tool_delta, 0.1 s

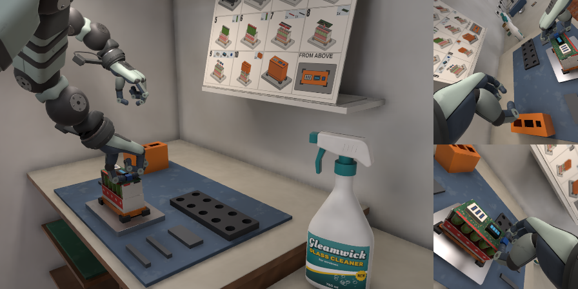R -184 281 705, 3 100 2, 81 -4 59, 6, tips 15 25 89, 16 51 91, 5 37 54, -8 35 47. L -223 169 951, 0 100 0, -95 0 32, 12, tips 14 -22 90, 14 -57 91, 6 -37 62, -8 -34 56. Base. Camera 378, -1 28 96, 100 2 0

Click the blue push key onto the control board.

R500501496500500500501t500500500i500500500m500500500r500499500 L500500500t500500500m500500500r500500500 B500500500
